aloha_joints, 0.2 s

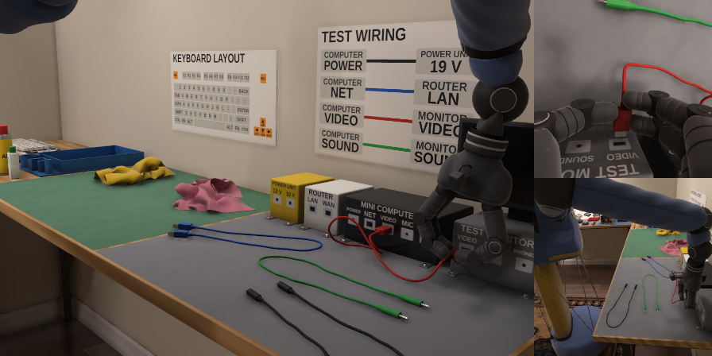R joints -22 105 2 96 -66 22 31, 575 -742 42, 1 19 -98, 33 92 19, 8, tips 0 -17 158, 15 9 160, -15 18 161. Torso joints 655. Base. Camera -323 -850 345, 88 43 -20, 44 -90 1
[-0.376, 1.832, 0.042, 1.668, -1.152, 0.391, 0.545, 0.05, 0.000, -0.017, 0.158, 0.015, 0.009, 0.160, -0.015, 0.018, 0.161, 0.655, 0.000, 0.000, 0.000]

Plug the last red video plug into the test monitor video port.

[-0.397, 1.832, 0.058, 1.641, -1.141, 0.430, 0.529, 0.00, 0.000, 0.002, 0.145, 0.015, -0.007, 0.149, -0.015, 0.000, 0.151, 0.655, 0.000, 0.000, -0.001]
